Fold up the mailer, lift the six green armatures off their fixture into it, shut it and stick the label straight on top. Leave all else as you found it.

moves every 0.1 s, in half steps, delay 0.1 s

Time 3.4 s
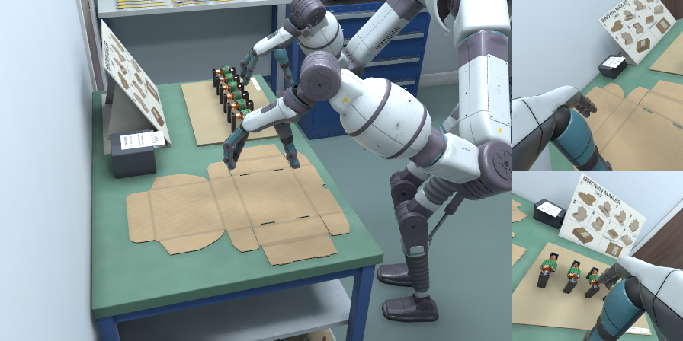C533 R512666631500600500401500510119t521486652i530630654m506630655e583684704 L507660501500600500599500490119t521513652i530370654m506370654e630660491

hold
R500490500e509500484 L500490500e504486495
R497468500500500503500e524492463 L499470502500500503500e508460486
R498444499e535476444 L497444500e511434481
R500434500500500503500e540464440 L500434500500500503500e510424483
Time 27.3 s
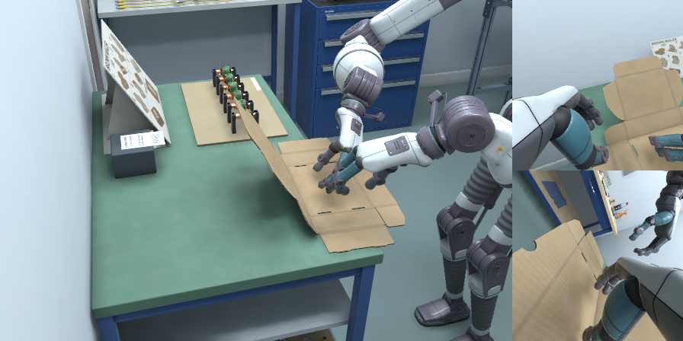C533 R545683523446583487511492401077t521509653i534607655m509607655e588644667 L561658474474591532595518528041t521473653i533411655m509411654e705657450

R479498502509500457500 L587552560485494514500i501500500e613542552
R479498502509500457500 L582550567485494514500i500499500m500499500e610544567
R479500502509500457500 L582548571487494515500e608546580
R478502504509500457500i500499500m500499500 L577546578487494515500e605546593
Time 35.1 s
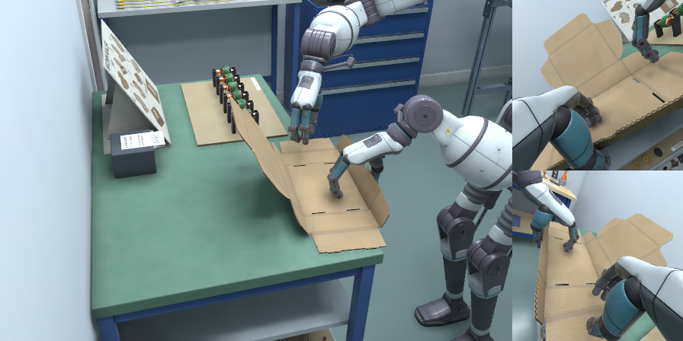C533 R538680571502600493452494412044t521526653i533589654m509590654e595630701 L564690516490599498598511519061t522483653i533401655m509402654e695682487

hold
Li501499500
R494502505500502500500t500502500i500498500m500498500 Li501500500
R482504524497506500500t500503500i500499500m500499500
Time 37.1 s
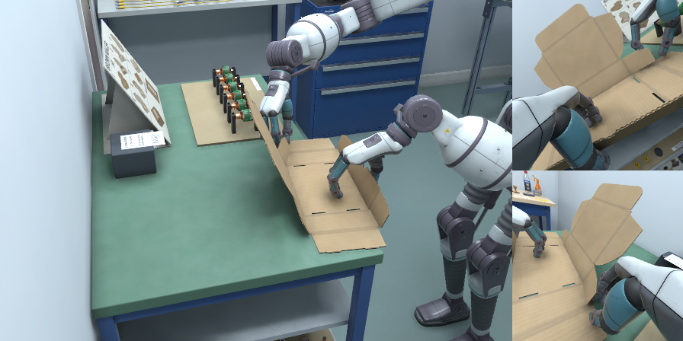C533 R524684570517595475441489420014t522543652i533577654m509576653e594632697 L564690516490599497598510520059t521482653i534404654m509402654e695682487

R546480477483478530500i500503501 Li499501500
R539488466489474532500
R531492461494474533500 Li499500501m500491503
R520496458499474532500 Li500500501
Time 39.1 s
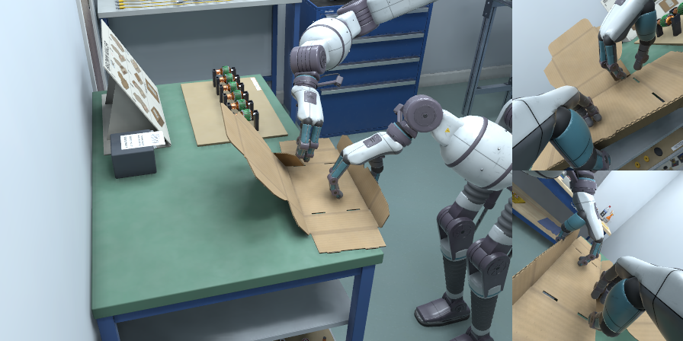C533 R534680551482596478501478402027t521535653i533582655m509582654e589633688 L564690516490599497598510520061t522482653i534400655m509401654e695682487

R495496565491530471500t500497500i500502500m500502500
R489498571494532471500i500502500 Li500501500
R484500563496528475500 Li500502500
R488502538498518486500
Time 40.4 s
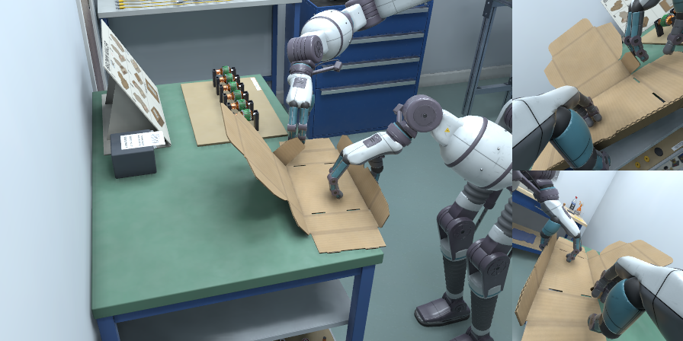C533 R533679565496597475473475407032t521532653i533584655m509584654e596631700 L564690516490599497597510520061t521483653i534401655m509402654e695682487

hold
R528502520507512497500t500497500i500502500m500502500
R561502539512522497500t500498500 Lm500490503
R578502546514528498500t500495500i500504500m500505500 Lt501499500i500504500
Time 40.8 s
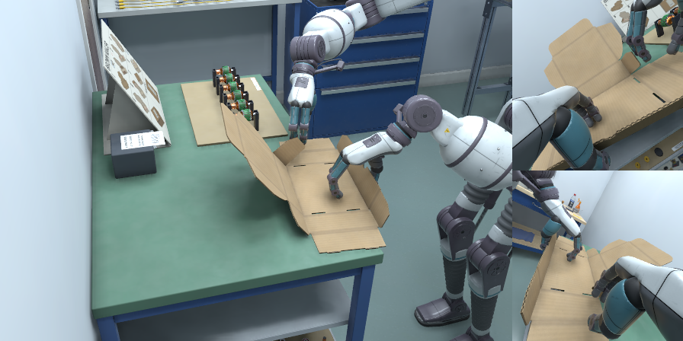C533 R538679569496598479466479408035t521530653i534586655m509586654e599630705 L563690516490599497597510520060t521483653i534402655m509403654e695682487

R573502535511526498500t500498500i500501500m500502500
R565504522510522497500t500496500i500504500m500504500
R563506511508518499500t500498500i500502500m500501500e525508520
R564518500506516499500t500495500i500505500m500504500e525520510
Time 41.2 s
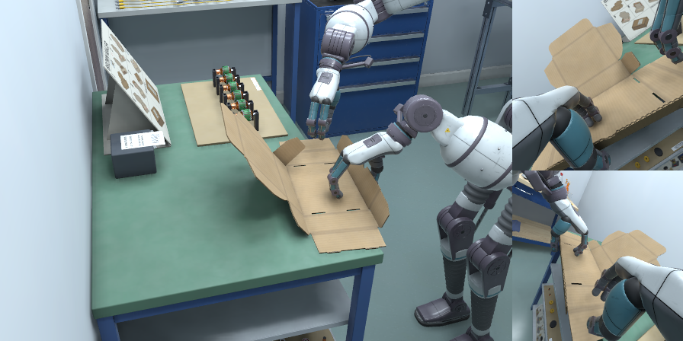C533 R553679575494599487452485414043t521527653i534590655m509590654e606630712 L564690516490599497597510520060t522482653i534402655m509402654e695682487

R562530486503516502500e527536497
R546542457501512506500m500503500 Li499504499
R523540430499506509500i500500499m500501500 Lm499490503
R482522436496496505500
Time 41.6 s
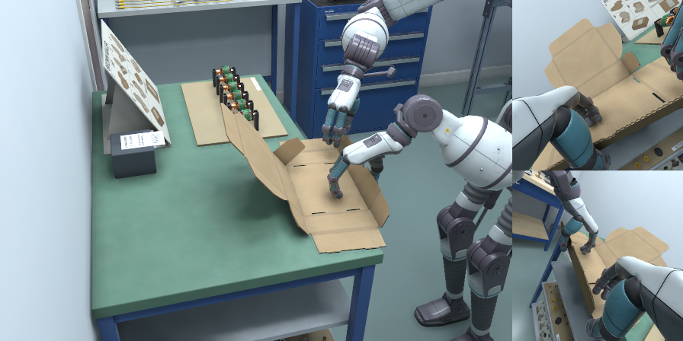C533 R562686568490599488445484418049t521523653i534593655m509593654e610640707 L564690516490599497597510520059t522482653i533404654m509401654e695682487

R447494454493486500500t500502500i500498500m500498500 Li500502500m500490503
R431478465493476493500t500503500i500500501
R440478460494470488500t501510499i500497500m500496499 Li500500501
R454480447494468488500t502520497i499492499m500492498
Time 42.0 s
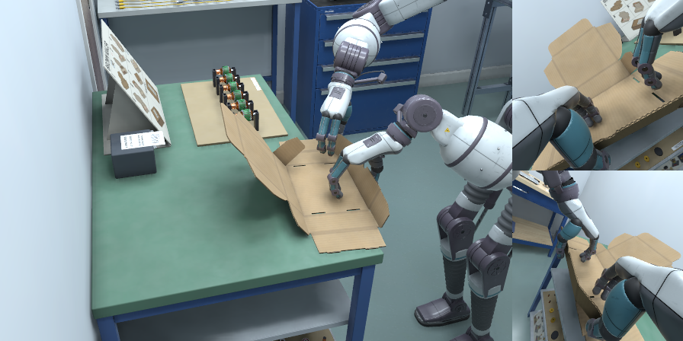C533 R553683560495598483456482412045t521526653i534591655m509591654e601637700 L564690516490599497597510520058t522482653i533405654m509401654e695682487

R468484438495470489500t502522495i499490498m499491497 Li500499500
R484494429498474486500t502522494i499490498m499490497 Li501498500
R495502428501476481500t501512496i500495498m500495498
R510510428506480477500t501513496i500491498m500492498 Li501497501m500491503
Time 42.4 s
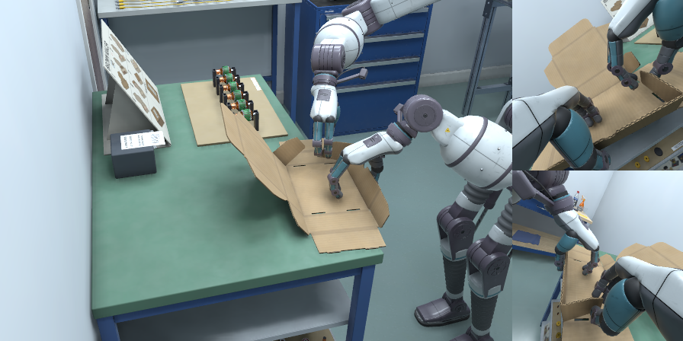C533 R550681547507598481472484405009t523550647i532579652m508579651e590635688 L564690516490599497597510520059t522482653i534404654m509401655e695682487

R524514433510486475500t500505499i500494499m500495500
R544522443511492478500t501507498i499493499m500493499 Li500497501
R550524457510496483500t501508498i499493499m500493499 Li500496500
R536522477507498490500t500505500i500495500m500495500
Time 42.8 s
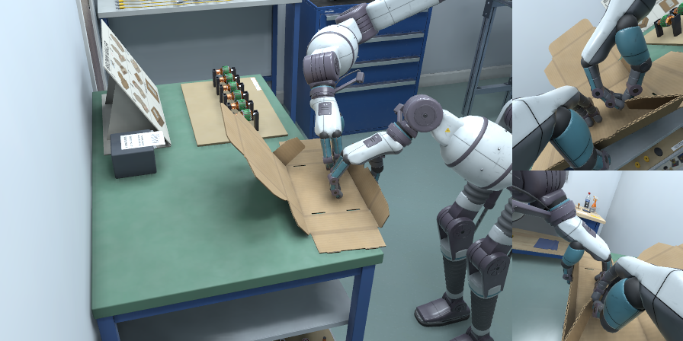C533 R559684536523597489478494403000t524557646i532572651m508571650e585637675 L564690516490599497598510520059t522482653i534404655m509401655e695682487

R509508494502500497500t500501501i500497500m500498501 Li500495500m500492503
R473490513497502508500t499495503i500500501m500502502e497486518 Li500498500
R449478530492502514500t499487505i501504502m500506503 Li500501500
R442474550489506519500t498479505i501509502m501511503 Lt499501500
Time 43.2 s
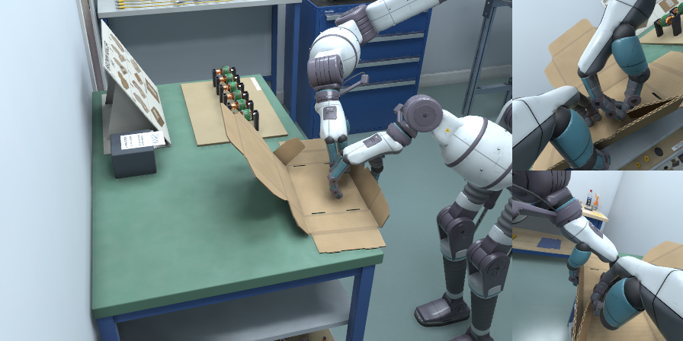C533 R556683538519597488477492403000t523553649i533573653m508572652e585635677 L564690516490599497598511519061t522482653i534400655m509401655e695682487

R453478562486508519500t499486504i501505502m501506503
R471484575487514518500t499489502i500505501m500505501
R482488576487516515500t500493501i500505500m500505500
R491496550491512509500i500504500m500504500 Lm500492502
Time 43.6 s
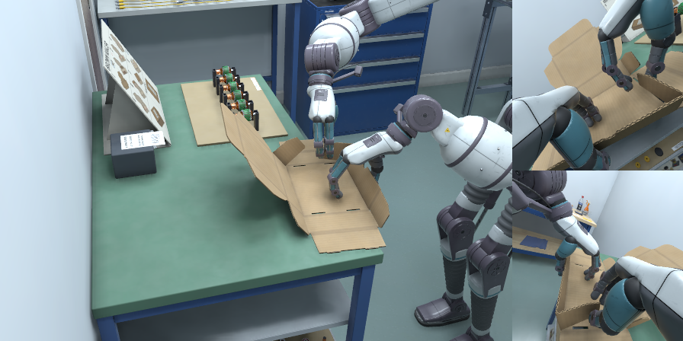C533 R549678551506597478471481406025t521535653i533581655m509581654e592633693 L564690516490599497598511520061t521483653i534401655m509401655e695682487

R493500520
hold
R495504496 Li500501500
Lm500493503
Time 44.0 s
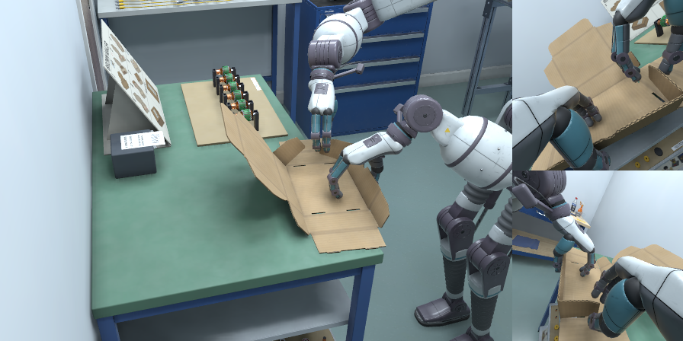C533 R548678554503597476469478407030t521533653i534583655m509583654e594633696 L564690516490599497598510520061t521483653i534402654m509401654e695682487

hold
R497494500498500499500
R497458510488504499500 Li500501500
R499430529478506499500
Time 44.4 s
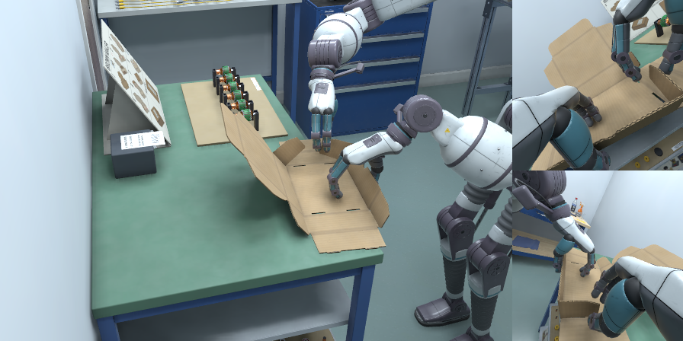C533 R549675554504596474469476408030t521533653i534583655m509583654e595632698 L564690516490599497598510520061t521483653i534402654m509401654e695682487

R502450563473508500500 Lt500499500
R507500589471506499500e572472601
R507536606471506499500
R504544604474506498500
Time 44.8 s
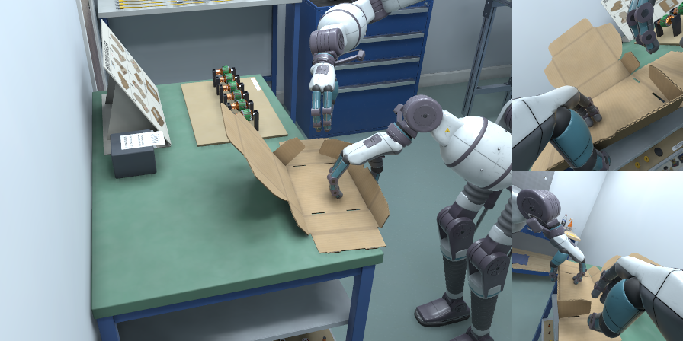C533 R550670569501590456465459416030t521533653i534583655m509583654e607627716 L564690516490599497598510520061t521482653i534402654m509401654e695682487

R502548590480506498500 Lm500493503
R503546574482504497500e568506546
R503544564482504497500e567520534
R504542560482506497500
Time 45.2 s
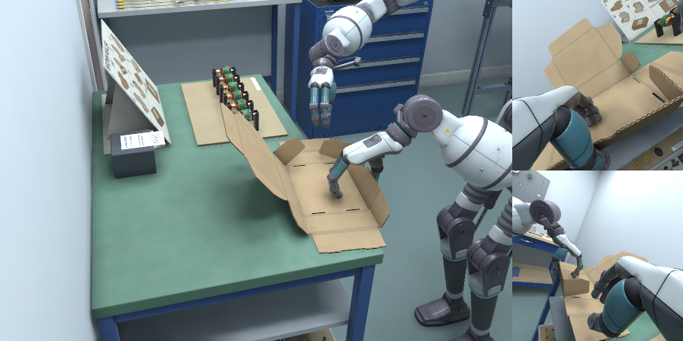C533 R551677585500583444462449423030t521533653i534583655m509583654e621627727 L564690516490599497598510520060t521482653i534402654m509401654e695682487

R506542553482508497500
R510542551482510497500 Li499501501
R509550549481510496500e585558502
R513564544476514495500e595572487
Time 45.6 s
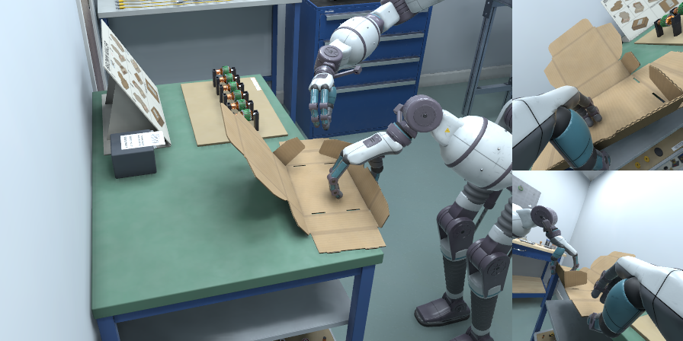C533 R553685596498575434456440433030t521533653i534583655m509583654e638637729 L564690516490599497598511520060t521482653i534402655m509401655e695682487

R514578535471518492500
R518588520473522490500e622618440 Li500501500
R517588500477522488500e609610428
R515566466485516489500e563580437 Li500500499
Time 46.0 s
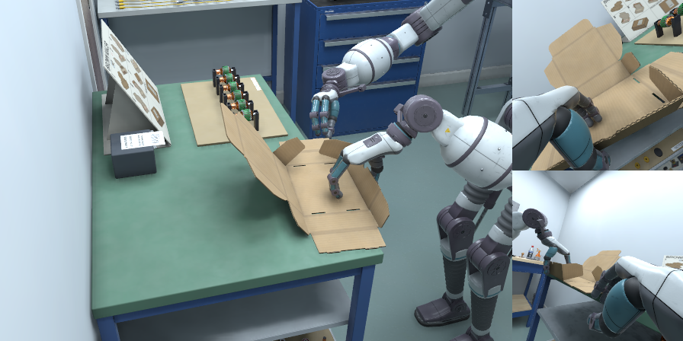C533 R557700600493562422445433451030t521533653i534583655m509583654e659657719 L564690516490599497597511520060t521482653i534402655m509401655e695682487

R507528443493508493500t500499500i500501500m500501500
R497476449500498497500 Lm501494502
R487434466502492504500m500501500
R479412475505482511500t500498500i501504500m500502500e429456527
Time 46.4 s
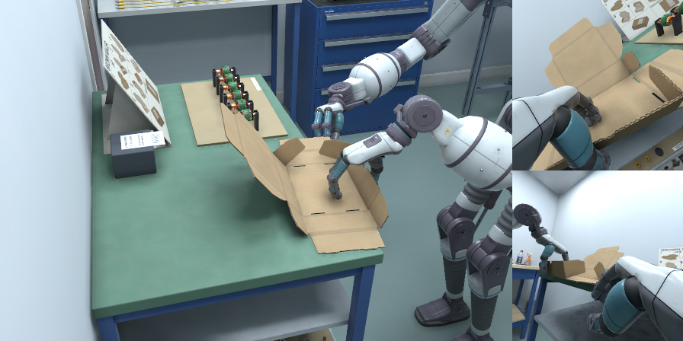C533 R557696591493560420443432454031t521532653i533582654m509584654e658660716 L563690515490599497597510520061t521482653i534402654m509400654e694682487

R474420471504474515500e415458515 Lm501495503
R468430469505470521500t500498500i501505500m500502500 Lm501496503
R466442465504468522500
R466452461504468522500t500498500i500506500m500502500
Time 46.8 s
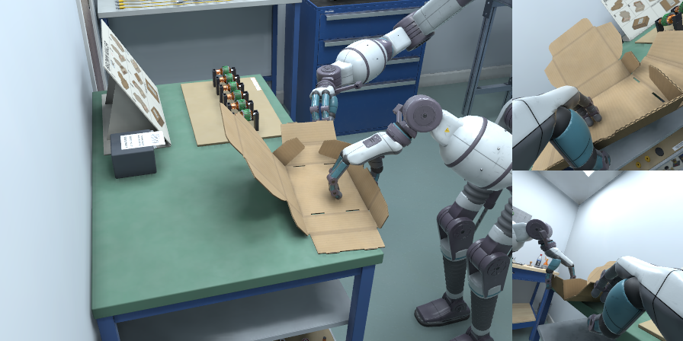C533 R552682586499562422462427443036t521530653i534586654m509586655e642654716 L563690515490599497597510520060t521482653i534402654m509401655e694682487

R466454455504468522500 Lm500496503
R466458448504468525500t500498500i500505501m500502500
R467464444501468526500i500504501 L500524500504500491500i500500501
R470478449500470524500e427504440 L497522500504500484500m501497502
